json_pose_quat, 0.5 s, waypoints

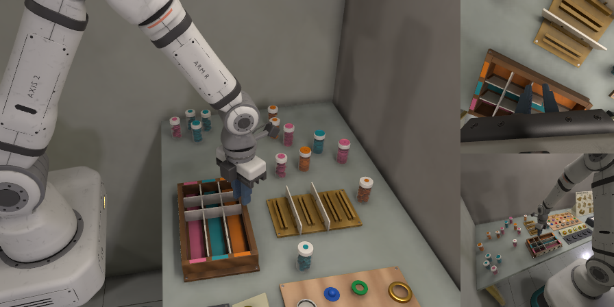R 487 21 67, 0 0 -100, 47 -88 0, 18. Base. Camera 347 -622 704, 14 78 -61, 97 -22 -5
{"arm": {"position": [0.487, 0.021, 0.067], "rotation": [0.001, -0.970, -0.244, -0.001], "gripper": 0.018}, "base": [0.000, 0.000, 0.000]}

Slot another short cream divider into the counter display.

{"arm": {"position": [0.556, 0.007, 0.068], "rotation": [0.001, -0.858, -0.514, -0.002]}}
